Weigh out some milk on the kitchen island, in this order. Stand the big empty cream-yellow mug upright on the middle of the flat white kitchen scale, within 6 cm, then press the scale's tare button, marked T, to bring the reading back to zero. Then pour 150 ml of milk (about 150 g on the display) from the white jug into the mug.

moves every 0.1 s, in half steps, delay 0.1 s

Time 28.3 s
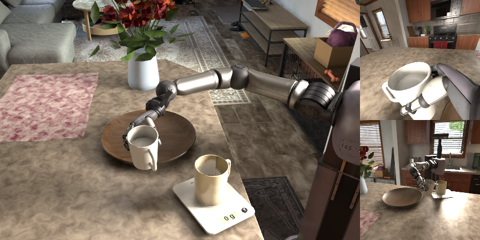C533 R475655463518559422402503479081t511489603i517584605m503581606r489579603e556643539

R582476542510460498500e515530521
R588486534510458498500e515522519
R591494524512458497500
R595498513512458497500
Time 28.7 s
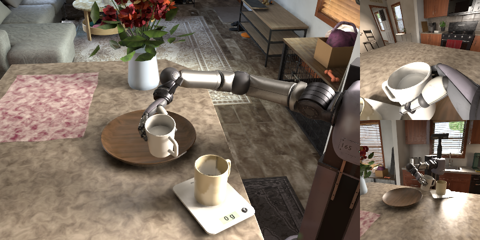C533 R489652470536563431409506458081t513489603i517584605m503580606r489579603e559648542

R598500503512458495500
R600502493512458495500
R595498483512460495500
R589494478512464497500
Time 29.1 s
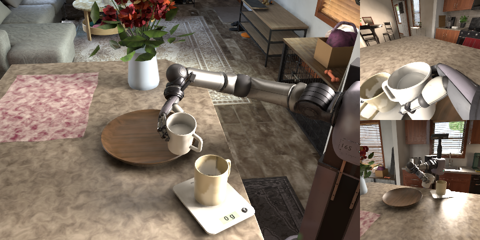C533 R504653471551566445421512440081t513489603i517584605m503580606r489579603e560651544

R577486472512472499500
R563476469514478499500
R544466466516484499500t500540500i499473502
R530456466516490499500
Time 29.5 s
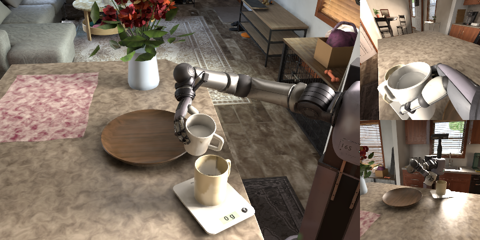C533 R516650467559569459432517429081t513489603i517584605m503580606r489579603e559649543

R518452467514494501500
R513452471514498501500
R509458476512500501500
R507464482510500502500
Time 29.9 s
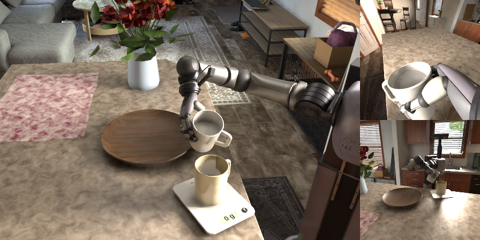C533 R519643462561572467434523428080t513490603i516585605m503580606r489579603e556640540

R505474486506500502500
R504482492504500502500
hold
hold
